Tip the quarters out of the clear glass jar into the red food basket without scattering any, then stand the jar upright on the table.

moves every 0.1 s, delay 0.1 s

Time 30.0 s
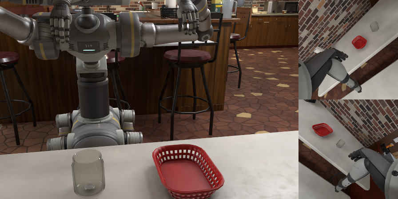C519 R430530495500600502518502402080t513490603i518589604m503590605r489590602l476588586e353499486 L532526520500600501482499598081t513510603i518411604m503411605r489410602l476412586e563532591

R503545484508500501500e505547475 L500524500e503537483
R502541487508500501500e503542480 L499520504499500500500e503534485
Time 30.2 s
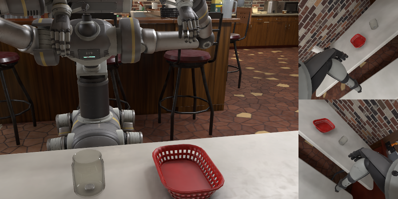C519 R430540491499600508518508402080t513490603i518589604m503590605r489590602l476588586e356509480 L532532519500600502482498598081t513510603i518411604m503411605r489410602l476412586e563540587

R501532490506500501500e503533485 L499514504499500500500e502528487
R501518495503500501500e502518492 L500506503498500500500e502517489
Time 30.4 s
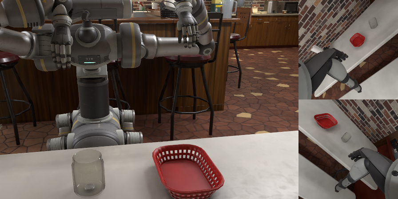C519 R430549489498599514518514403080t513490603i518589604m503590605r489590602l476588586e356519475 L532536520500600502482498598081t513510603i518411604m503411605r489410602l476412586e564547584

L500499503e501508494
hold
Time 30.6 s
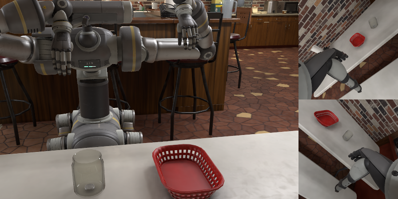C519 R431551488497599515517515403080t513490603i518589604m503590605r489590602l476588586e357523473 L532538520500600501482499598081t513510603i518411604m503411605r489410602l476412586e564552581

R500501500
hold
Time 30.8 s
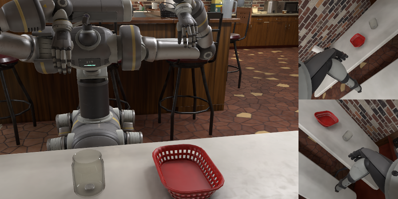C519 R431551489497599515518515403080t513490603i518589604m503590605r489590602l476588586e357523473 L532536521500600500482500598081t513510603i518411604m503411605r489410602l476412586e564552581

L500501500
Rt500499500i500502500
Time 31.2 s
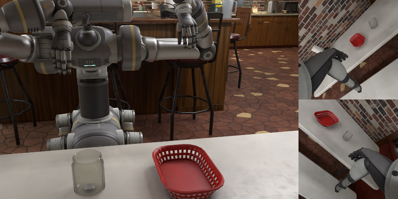C519 R431551488497599515517515403080t512489603i518590604m503590605r489590602l476588586e357523473 L532537521500600500482500598081t513510603i518411604m503411605r489410602l476412586e564552581

Rt500483489i500517489m500514491r500512493l499509493
Rt499486489i500516487m500513490r500517488l498515486
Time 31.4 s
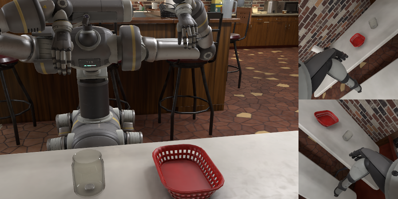C519 R431551488497599515517515403080t512480599i518596601m503598601r489595600l477589585e357523473 L532537521500600500482500598081t513510603i518411604m503411605r489410602l476412586e564552581

Rm500510492l498513488
Ri500506494r500509493
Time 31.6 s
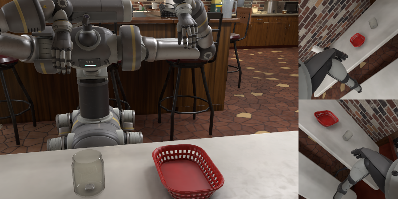C519 R431551488497599515517515403080t512471592i518606594m503606595r489605593l476598578e357523473 L532537521500600500482500598081t513510603i518411604m503411605r489410602l476412586e564552581

Ri500503497m500504497
Rt501500499i500499500m500500501r500499500
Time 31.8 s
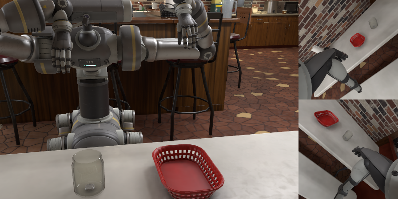C519 R431551488497599515517515403080t511469590i518610590m503610592r489610589l475602574e357523473 L532537521500600500482500598081t513510603i518411604m503411605r489410602l476412586e564552581

R500501495501500499500t501503503i500495504m500495504r500494504l501498502
R500501488501500497500t501504504i500495504
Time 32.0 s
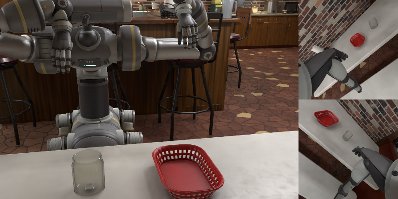C519 R431551488497599515518515403080t512469589i518609590m503610592r489610589l475602574e357523473 L532537521500600500482500598081t513510603i518411604m503411605r489410602l476412586e564552581

R499503475501499494500t501504504i500496504m500494504r500496504
R499505462501499491500t500503502i500496503r500497503
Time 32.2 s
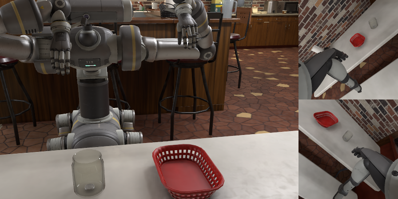C519 R431551486499599516518516403080t512471592i518606593m503606595r489606591l476599576e355525473 L532537521500600500482500598081t513510603i518411604m503411605r489410602l476412586e564552581

R499507453502499488500t500502502
R500507449502499487500t500502502
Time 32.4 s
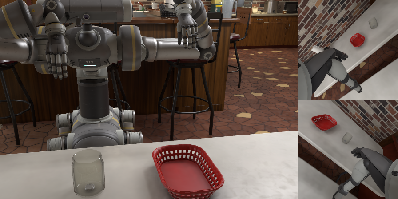C519 R431552478505598517519515403080t513474594i518604595m503603597r489605593l476599577e350530474 L532537521500600500482500598081t513510603i518411604m503411605r489410602l476412586e564552581

R500508447502499487500t500503502i500496502m500498501
R500509447502499487500t500500499i500499500m500500501e485522507
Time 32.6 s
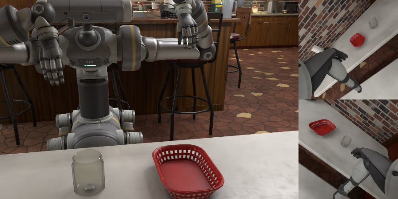C519 R431554464517597519522515404080t513475595i518602596m503603597r489603594l476599577e345537476 L532537521500600500482500598081t513510603i518411604m503411605r489410602l476412586e564552581

R500510448502499487500t500500499i500501500m500501500e489519506
R500510448502499487500e494519503
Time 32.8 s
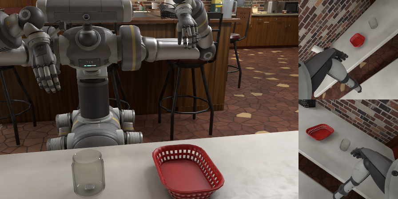C519 R431556456524595521524515404080t513476596i518600597m503602598r489603594l476599577e342542477 L532537521500600500482500598081t513510603i518411604m503411605r489410602l476412586e564552581

R501512448502499487500t500501501i500501500e499520500
R502514448502499486500e503520498
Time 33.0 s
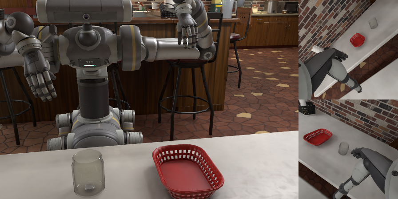C519 R431558442534591523527514405080t513476595i518603596m503603597r489603594l476599577e341546478 L532537521500600500482500598081t513510603i518411604m503411605r489410602l476412586e564552581

R504514449502499486500e507520497
R504515450502499485500e511520495
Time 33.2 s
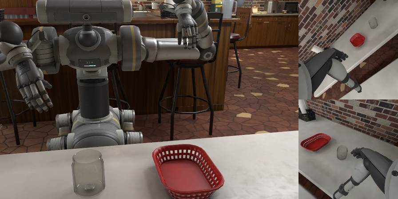C519 R432561431543587525529513405080t513477596i518603596m503603597r489603594l476599577e341551477 L532537520500600500482500598081t513510603i518411604m503411605r489410602l476412586e564552581

R506518451502499484500e515521493
R507521451503499484500e520522492
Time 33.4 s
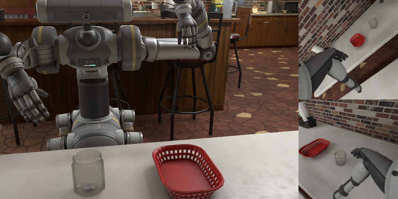C519 R433564420552581527532511406080t513477596i518603596m503603597r489603594l476599577e344555476 L532537521500600500482500598081t513510603i518411604m503411605r489410602l476412586e564552581

R509522454503499483500
R511525459503499482500
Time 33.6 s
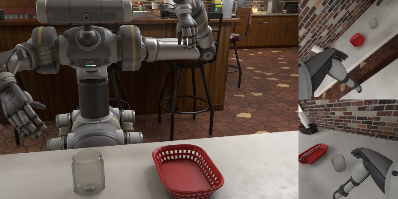C519 R435569409562573530534509406080t513477596i518603596m503603597r489603594l476599577e348559474 L532537520500600500482500598081t513510603i518411604m503411605r489410602l476412586e564552581

R513528466503499482500
R516530473503499482500
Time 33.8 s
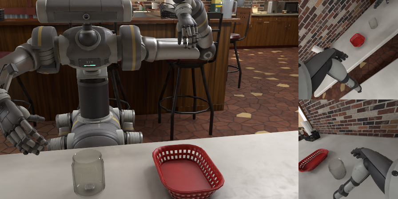C519 R438574401570563532536507407080t513477596i518603596m503603597r489603594l476599577e354565472 L532537521500600500482500598081t513510603i518411604m503411605r489410602l476412586e564552581

R517529483502499483500
R517528492502499485500
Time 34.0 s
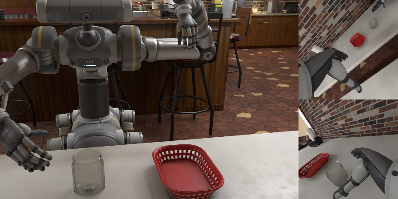C519 R442580396578553534538504407080t513477596i518603596m503603597r489603594l476599577e362571471 L532537521500600500482500598081t513510603i518411604m503411605r489410602l476412586e564552581

R513522497502500488500
R509514500501500492500
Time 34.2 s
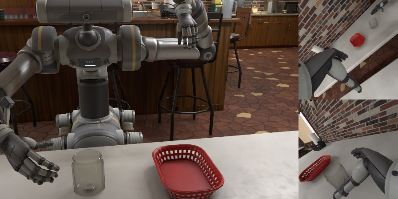C519 R446586395583544535539502408080t513477596i518603596m503603597r489603594l476599577e367576471 L532537520500600500482500598081t513510603i518411604m503411605r489410602l476412586e564552581

R505507502
R502503501500500499500
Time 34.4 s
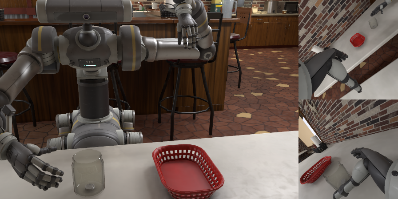C519 R447588395585539536539500408080t513477596i518603596m503603597r489603594l476599577e370580472 L532537521500600500482500598081t513510603i518411604m503411605r489410602l476412586e564552581

R500500500
hold
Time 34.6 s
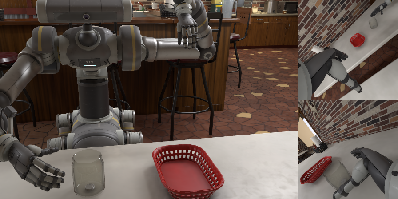C519 R448588395585539536539500408080t513477596i518603596m503603597r489603594l476599577e370580472 L532537521500600500482500598081t513510603i518411604m503411605r489410602l476412586e564552581

Ri500498501m500499500r500499501l500499500
R503502501t500503503i500494504m500495503r500495503l500496503
R508504503t500505503i500494504m500494504r500494504l500495504
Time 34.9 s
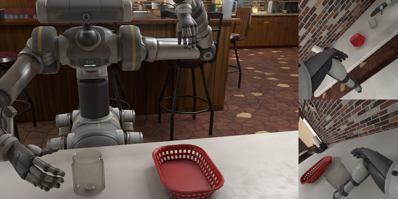C519 R448588395585539535539500408080t513477596i518602596m503603597r489603595l476598578e370580472 L532537521500600500482500598081t513510603i518411604m503411605r489410602l476412586e564552581

R514509506i500494503r500494504l500496503
R518513507i500495503m500495503r500495503
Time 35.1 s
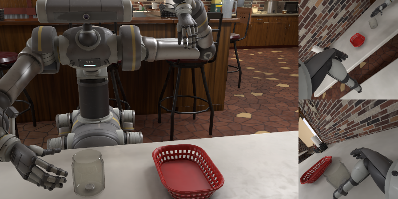C519 R448589396585539535539500408080t513478597i518599599m503601599r489600596l477595581e371581473 L532537521500600500482500598081t513510603i518411604m503411605r489410602l476412586e564552581

R521515508t500502501m500496502e507506501
R523514509t500502501m500497502
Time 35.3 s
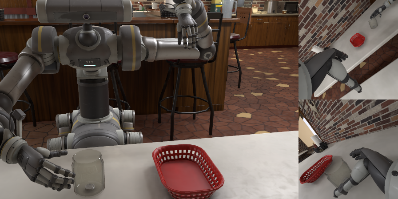C519 R453592397585539535539500408080t513482599i517595601m503597601r490596599l477590584e372583473 L532537521500600500482500598081t513510603i518411604m503411605r489410602l476412586e564552581

R520511508t500503502
R517510507t500502500i500498500m500499500
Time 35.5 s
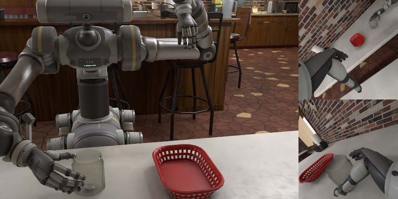C519 R456594399585539536539500408080t513482599i517594602m503595602r490595600l477590585e373584473 L532537520500600500482500598081t513510603i518411604m503411605r489410602l476412586e564552581

R513507506t500507502i500496501m500497500
R509504504t500501501i500501500m501500500l499501499
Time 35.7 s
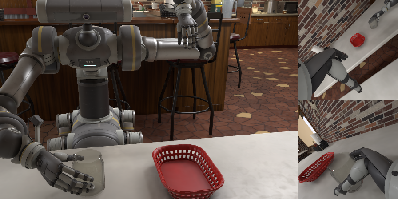C519 R461597401585539536539500408080t513484600i517592602m503594603r490594600l477590585e375585474 L532537521500600500482500598081t513510603i518411604m503411605r489410602l476412586e564552581

Rm500501500
R501501500
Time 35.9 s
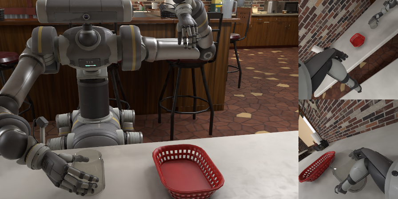C519 R463598402585539535539500408080t513487601i517591603m503592603r490594600l477590585e376586474 L532537521500600500482500598081t513510603i518411604m503411605r489410602l476412586e564552581

Rl500501499
hold
